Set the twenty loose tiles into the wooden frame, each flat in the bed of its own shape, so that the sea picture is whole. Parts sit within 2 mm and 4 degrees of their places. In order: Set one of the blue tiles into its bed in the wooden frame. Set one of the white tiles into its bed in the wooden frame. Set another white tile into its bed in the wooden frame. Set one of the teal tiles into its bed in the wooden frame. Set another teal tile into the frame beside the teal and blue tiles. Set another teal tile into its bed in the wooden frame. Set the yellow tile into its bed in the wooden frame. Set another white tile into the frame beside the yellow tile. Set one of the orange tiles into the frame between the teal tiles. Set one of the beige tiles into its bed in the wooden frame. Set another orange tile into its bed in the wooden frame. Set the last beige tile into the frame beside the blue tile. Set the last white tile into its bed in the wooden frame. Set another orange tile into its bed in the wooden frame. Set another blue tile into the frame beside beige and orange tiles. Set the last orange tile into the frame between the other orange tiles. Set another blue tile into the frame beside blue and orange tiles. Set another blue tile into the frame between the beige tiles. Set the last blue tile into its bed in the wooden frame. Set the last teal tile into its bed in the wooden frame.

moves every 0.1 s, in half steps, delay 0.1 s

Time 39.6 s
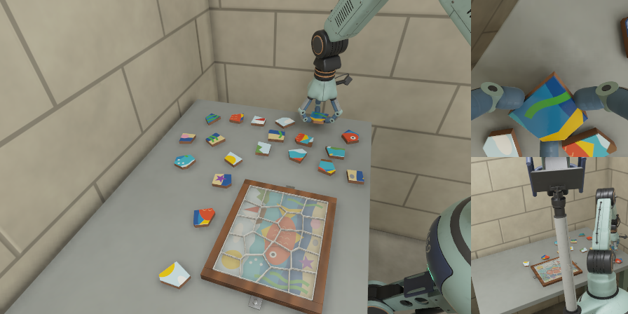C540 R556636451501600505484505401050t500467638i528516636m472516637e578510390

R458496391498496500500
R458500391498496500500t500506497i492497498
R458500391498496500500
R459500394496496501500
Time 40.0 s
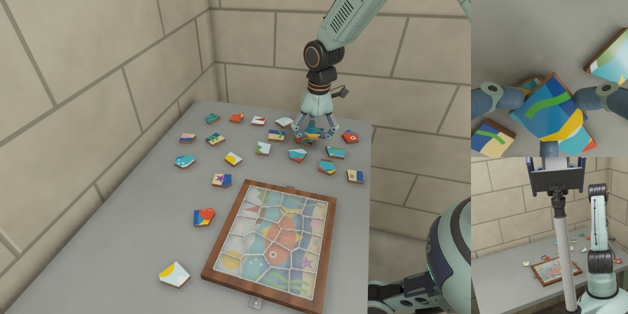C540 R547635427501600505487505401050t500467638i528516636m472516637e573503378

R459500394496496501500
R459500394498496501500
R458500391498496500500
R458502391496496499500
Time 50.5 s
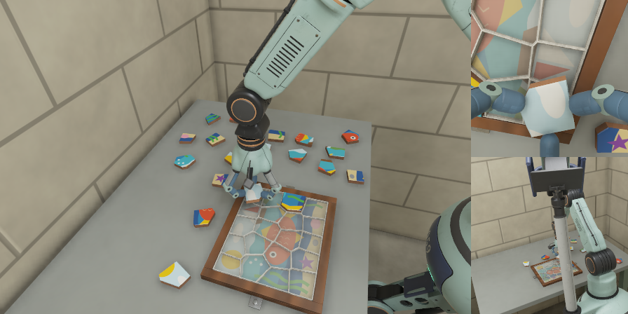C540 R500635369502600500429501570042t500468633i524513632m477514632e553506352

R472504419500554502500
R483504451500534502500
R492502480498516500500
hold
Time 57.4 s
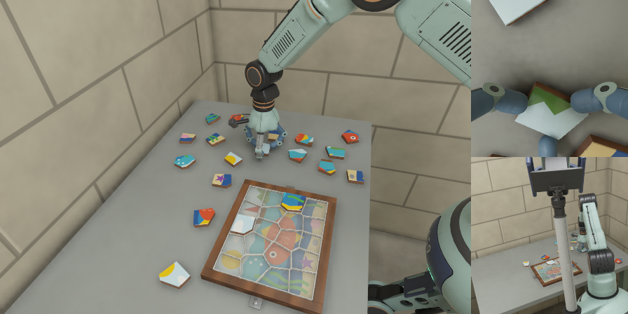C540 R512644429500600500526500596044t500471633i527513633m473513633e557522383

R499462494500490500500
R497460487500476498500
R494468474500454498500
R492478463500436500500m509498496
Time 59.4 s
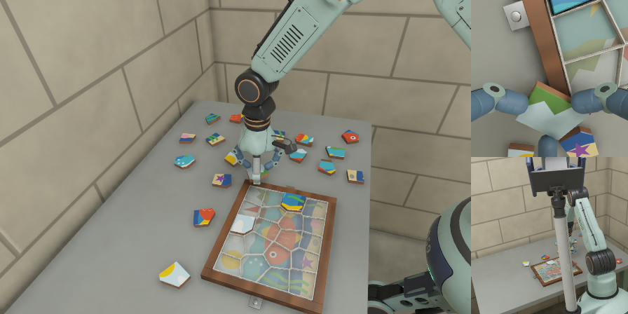C540 R505635390500600500415500447044t500471633i527514633m473513633e556507361

R494506457500424500500
R493506459500430500500
R495504470500448500500
R496504483500466500500i490499496
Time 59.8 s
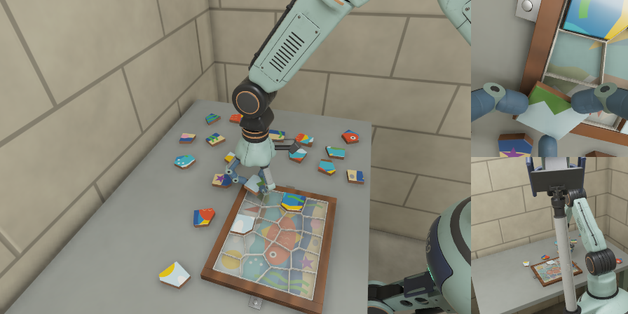C540 R504636381500600500455500411044t500471633i527514633m473514633e554507358

R499502494500484500500
R500500498
hold
hold
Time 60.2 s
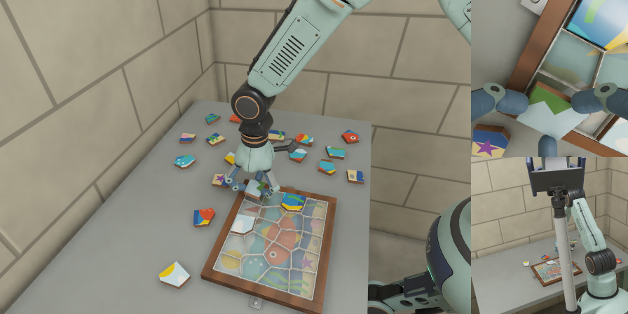C540 R504636380500600500465500406044t500471633i527514633m473514633e554507357

R500506500500500498500
R500512500500498498500i490500496
R500514500
R500514500
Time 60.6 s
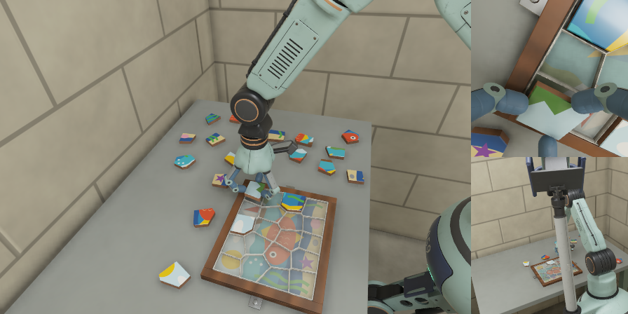C540 R504638380501600500466500406044t500471633i526514633m473514633e553508358

R500514500502500500500
R500512500m511499496
R500508500t500499500
R500504500t500500499i493499497m508499497
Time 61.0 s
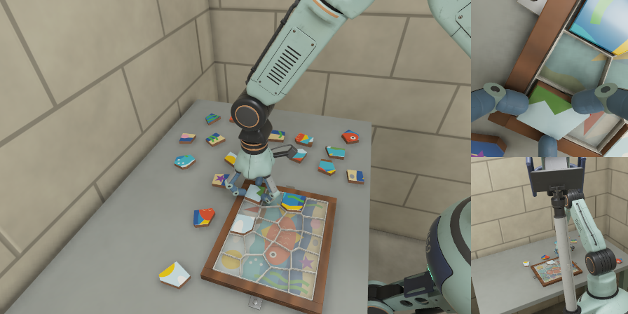C540 R504641380501600501466501406044t500471633i526514632m473514633e552509358

R500504500t500499500i497500499m503500499
Ri501501500m499501500
Rt500497500i503502502m497502501
Rt500496501i503503503m496502502
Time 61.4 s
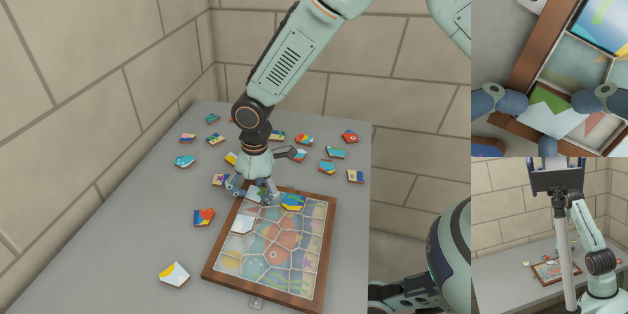C540 R504641380501600501466501406045t500470633i527515633m472514633e552510358

Ri502501501m498501501
Rt500498501i500501500m500501500
Rm501501500
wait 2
R500492500
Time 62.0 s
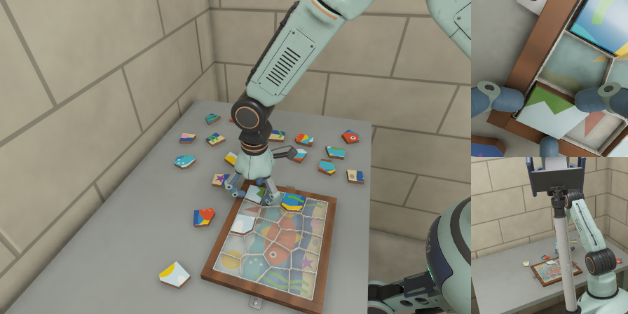C540 R504641380501600501466501406051t500467634i529516634m471516634e552510358

R500484500i501500501
R505480503500510500500
R515480508500524500500
R527482515500546500500
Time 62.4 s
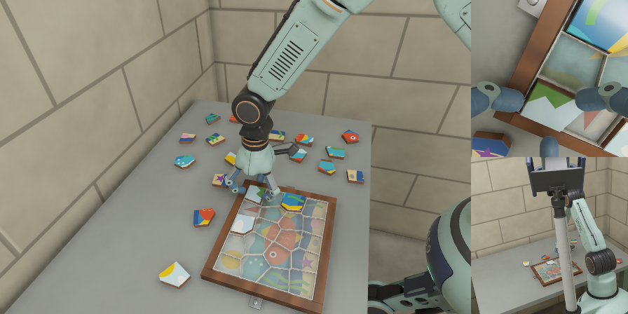C540 R505637380501600501458501409051t500467634i529517635m471516634e554507358

R539488519500566500500
R542494522500574500500
R542498522500576500500
R544500523500576500500
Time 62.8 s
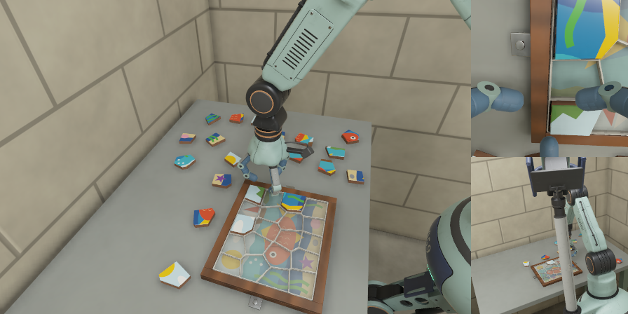C540 R514636385501600501417501444051t500467634i530517635m471516634e559503360

R544500523500576500500
R544500523500578500500
R544500523500576498500
R544500523499578498500
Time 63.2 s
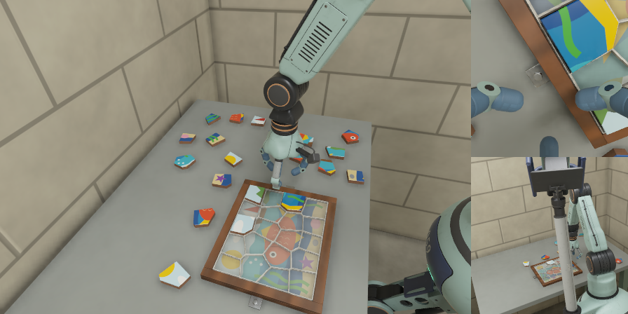C540 R524636390501600500400501498051t500467634i530517635m471516634e563501362

R543500525498578500500
R543500525500576500500
R542500522500574498500
R542500520500576498500
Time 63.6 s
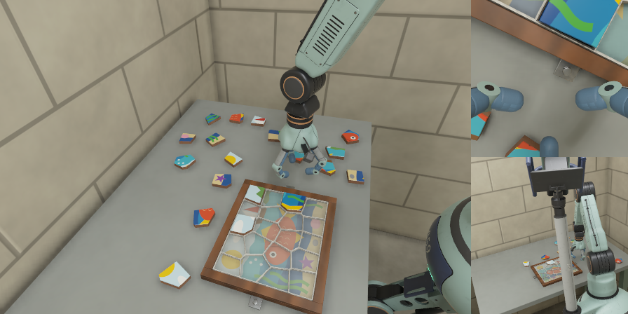C540 R533636395502600499416502554051t500467634i530517635m471516634e567500365

R544500523500576500500
R544500523500576500500
R544502523500576500500
R544506523500578500500
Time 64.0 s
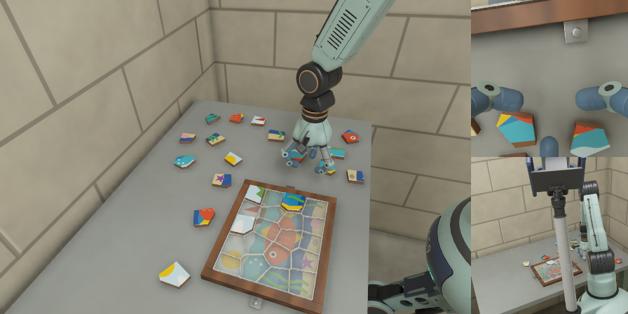C540 R543636400501600498459502591051t500467634i530517635m471516634e571498368

R544512523500576500500
R544514523500576500500
R542514522498574500500
R531510516499554498500
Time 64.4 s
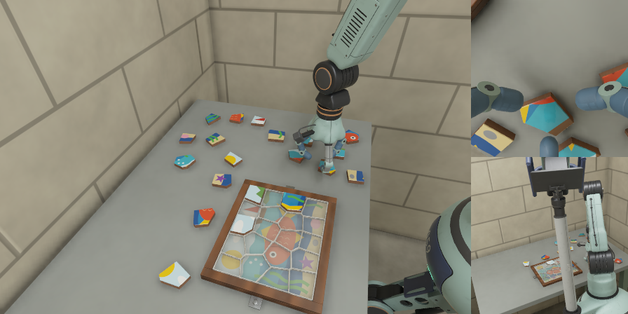C540 R552639405499600497516503599051t500467634i530517635m471516634e574499373

R518508510500532498500
R507504504502516500500
hold
hold
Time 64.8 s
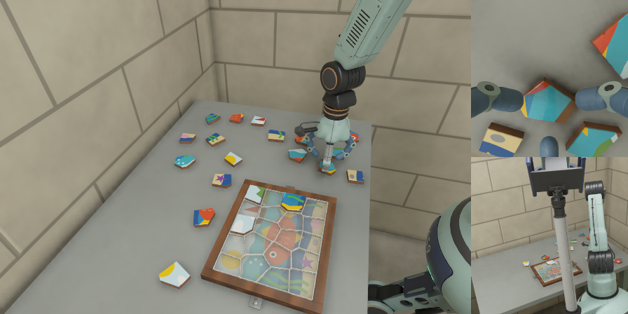C540 R555640406499600498532502595051t500467634i530517635m471516634e575499374

hold
R500508500
R500516498500502500500
R500520498
R500518498
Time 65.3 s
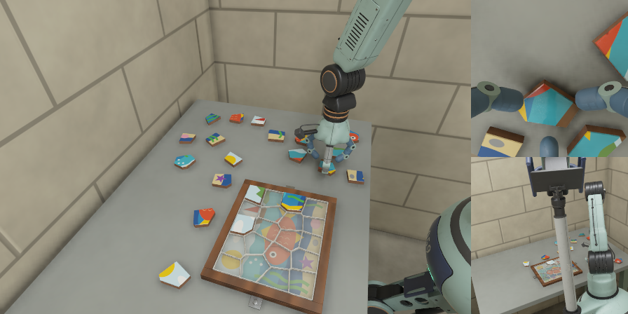C540 R555642406499600498532503595051t500467634i530517635m471516634e574500375

R500514500
R500510500
hold
hold
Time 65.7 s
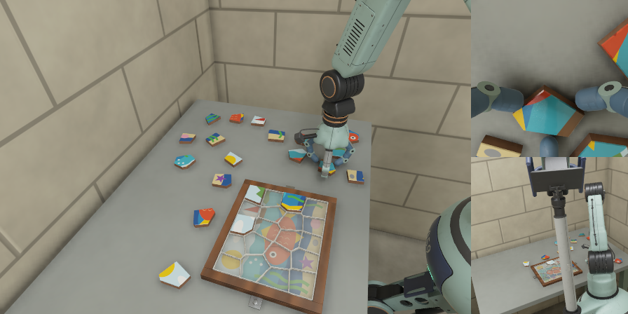C540 R555645406499600498532503595051t500467634i530517635m471516634e573502377

Rt500505499i496498498m504498499
hold
Ri496498498
Ri497499499m502499499
Ri495497499m505497499
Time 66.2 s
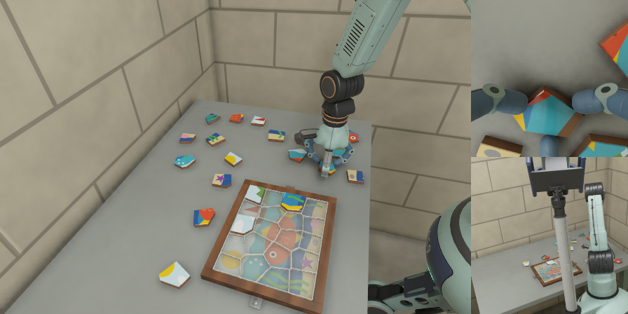C540 R555645406499600498532502595043t500471633i526515633m474515633e573502377

hold
Rt500496501i495497500m505497500
Rt500504499i498499499m502499499
Rt500506497i495498497m505498497
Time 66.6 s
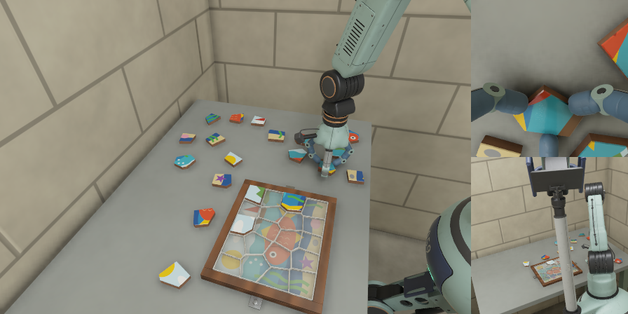C540 R555644406499600498532502595040t500470634i524513633m476513634e573502377

Rt500509496i493497495m508497495
hold
Rt500506497i492497496m508495495
Rm507494496
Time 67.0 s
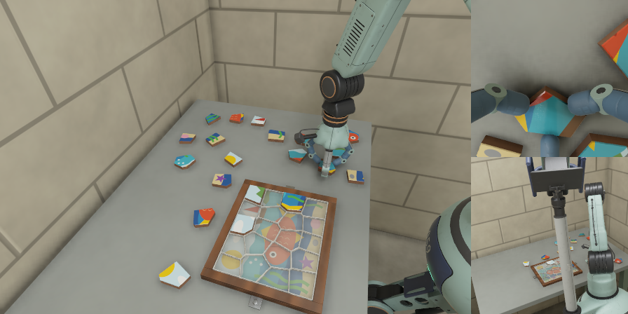C540 R555645406499600498532502595039t500472633i524512632m476515633e573502377

hold
hold
R500486500
R499472498
R492462490500490500500i492499497
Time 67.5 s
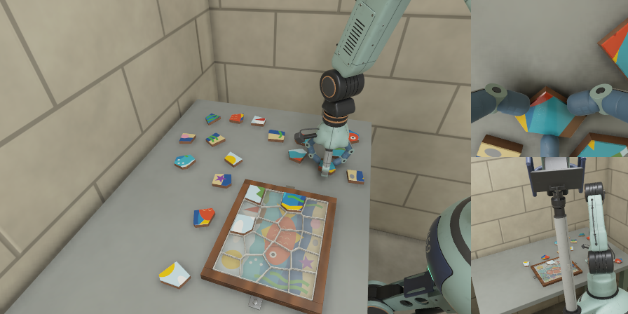C540 R555643406499600498532502595039t500473633i524512632m476514633e574500375

R480460479500478500500t500504498i493500497m507496496
R459466457500456498500t500503499i494501498
R441478439500438498500m507497496
R432488430500428500500i493500497m508496495
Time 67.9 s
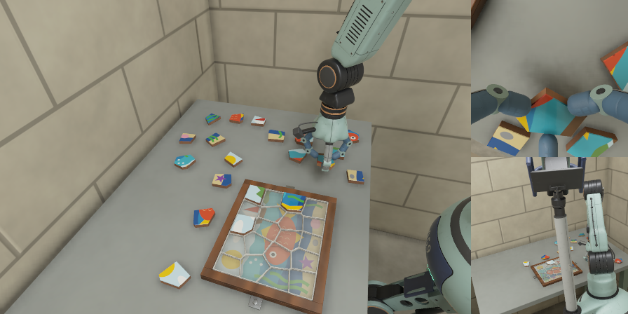C540 R548635399500600498508502600038t500474632i523513632m475513633e573496366

R434496433500428500500t500503499m510496495
R434500431500428500500t500504499i492499497
R432502430500428502500
R432502430500428502500
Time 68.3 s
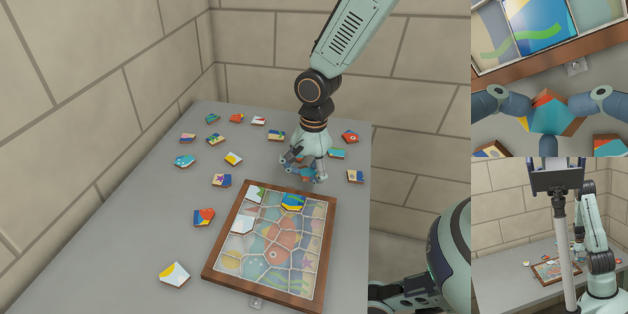C540 R534634384502600499455501589038t500474632i523513632m475514633e567496358

R434504431500430502500
R434506431498430501500t500503498i491499496m510496495
R438506434498432501500
R452506452500448502500
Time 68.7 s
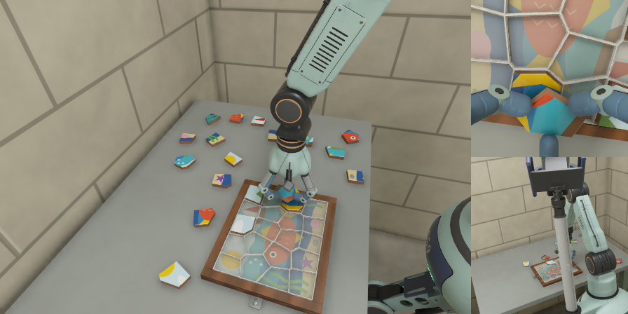C540 R519635369501600499415501553038t500475633i523513633m475514633e560499351

R472504471500468500500
R487502487500486500500t500502499i492500497m509497495
R495500497500496502500t500501500i494500498m508498496
hold
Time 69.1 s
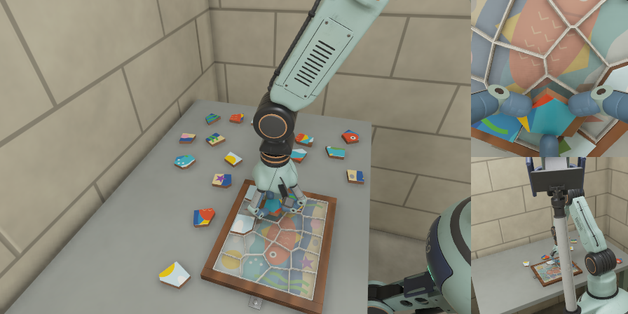C540 R513636363501600500406501534038t500475632i523513633m475514633e558500349

Rm509497496
Rm510497495
R502504499500502500500t500501499i493499497
R502510499
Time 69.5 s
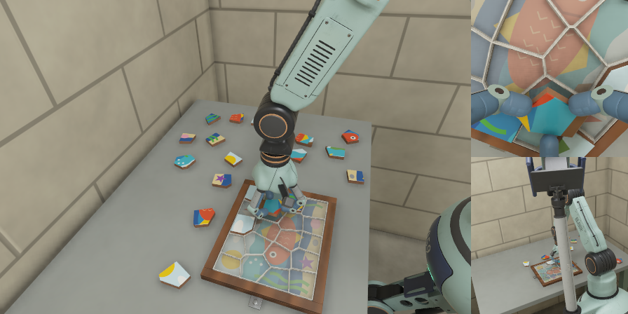C540 R513636363500600500406501534039t500474633i523514633m475514633e558500350

R502516499502502500500m509498496
R500516500
R500514500
R500510500
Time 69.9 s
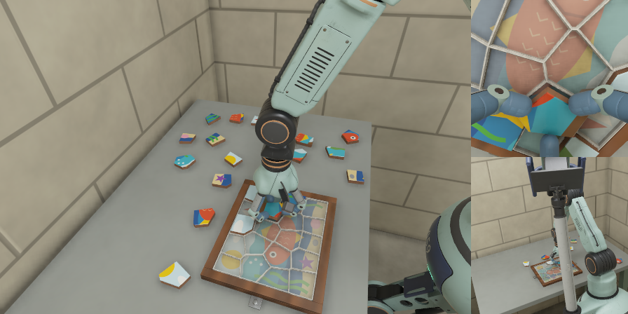C540 R514639363500600501406500535039t500474632i524513633m475514633e556502350

R500508500
R500506500i494499498m507498497
Rt500501500i498500499m503499499
Rt500499500i501501500m499501500
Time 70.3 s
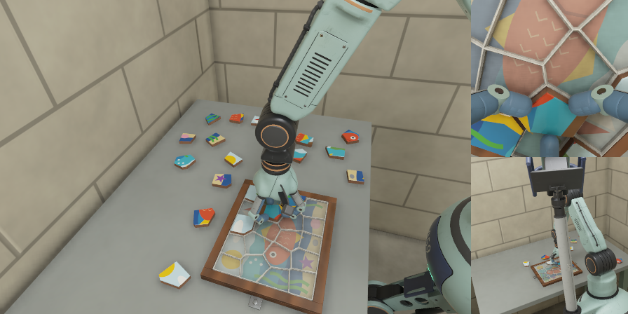C540 R514641363500600501406500535039t500474632i524513633m475514633e556503350

Rt500497500i503502500m498502500
hold
Rt500497500m499500500
hold
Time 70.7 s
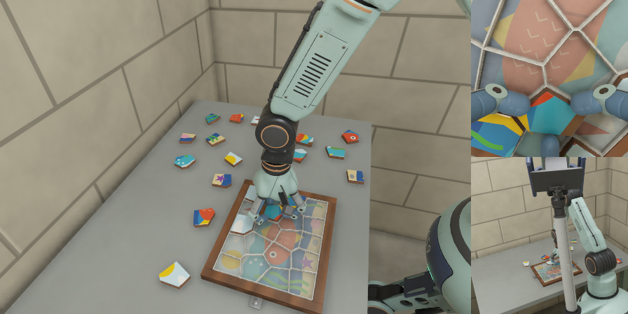C540 R514641363500600501406500535044t500472632i526515633m473516633e555503350

hold
R500492500t500499500m501500500
R501486502t500496501i503502502m497502502
R512480511t500496502
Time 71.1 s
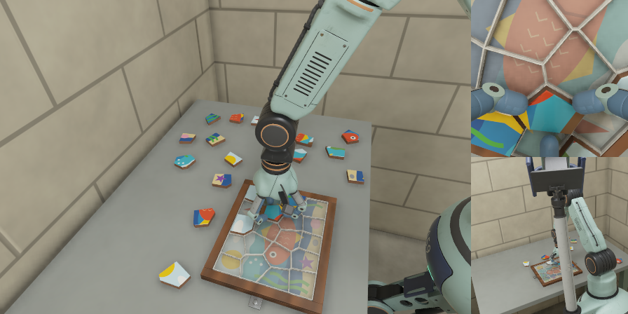C540 R514639363500600501406500535046t500470633i527515633m473516633e556502350

R523478524
R544482547500498500500
R563488571500496500500
R574494579
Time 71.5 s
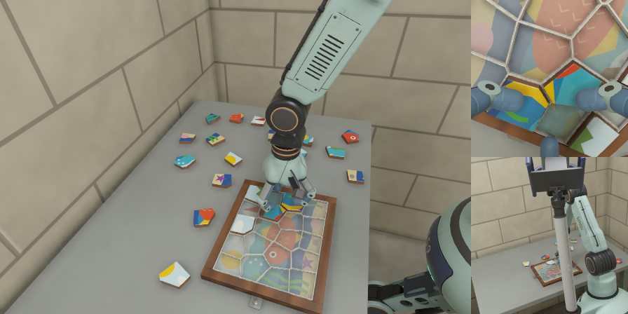C540 R523636373500600500406500534052t500467634i529517635m471517635e563498354

R572498579500498500500
R572500579500496500500
R574500579502496500500
R574502579
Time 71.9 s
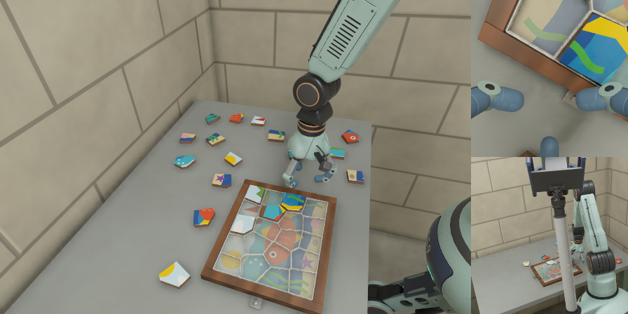C540 R537635388499600500405499532052t500467634i529517635m470517635e569496361

R572502579502498500500
R572506579500496500500
R572510579
R574514579502498499500
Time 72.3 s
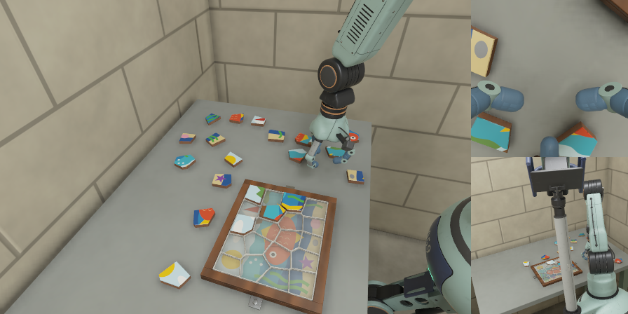C540 R553636405498600499405498530052t500467634i529517635m470517635e575497370

R571514574502496499500
R553512556
R531508536
R513506515
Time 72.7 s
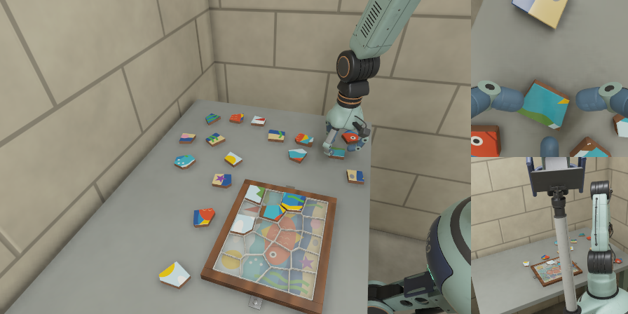C540 R566639420498600500404498528052t500467634i529517635m470517635e582500381

hold
R500500500
hold
hold
R500508500
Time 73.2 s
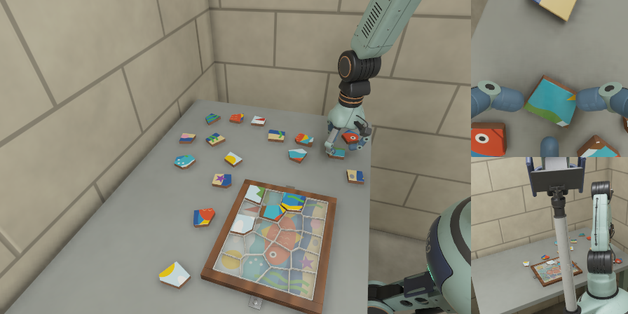C540 R567639420498600500404498528052t500467634i529517635m470517635e582500381

R500518500
R500522500
R500520500
R500514500
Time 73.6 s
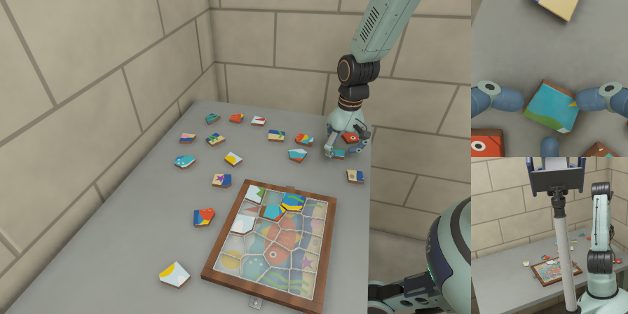C540 R567643420498600500404498528052t500467634i529517635m470517635e580503384

R500510498
hold
R500502500
hold
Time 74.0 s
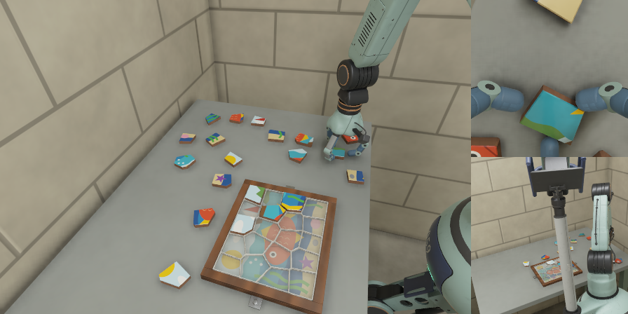C540 R567645420498600500404498528052t500467634i529517635m470517635e580504385

Rt500506499i496497498m504497498
hold
Rt500505498m504498498
Rt500501499i497499499m503499499
Ri499500499m501500499
